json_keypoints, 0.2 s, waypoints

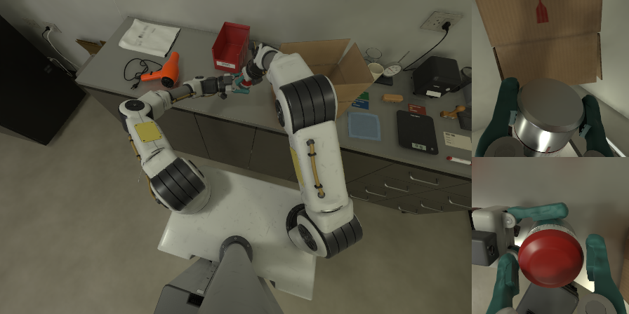R 568 131 1054, 36 35 -86, 68 -73 -2, 72. L 581 139 1018, 40 -92 -4, 85 36 38, 64. Camera 0 19 1609, 37 10 -92, 27 -96 0
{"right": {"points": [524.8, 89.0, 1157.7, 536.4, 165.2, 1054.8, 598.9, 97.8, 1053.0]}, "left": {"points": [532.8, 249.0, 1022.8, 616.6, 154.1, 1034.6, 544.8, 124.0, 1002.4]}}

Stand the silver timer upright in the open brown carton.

{"right": {"points": [516.3, 81.2, 1154.7, 548.0, 148.2, 1056.7, 583.4, 110.1, 1056.0]}, "left": {"points": [532.6, 248.6, 1023.3, 612.3, 152.0, 1033.1, 548.8, 125.5, 1004.7]}}
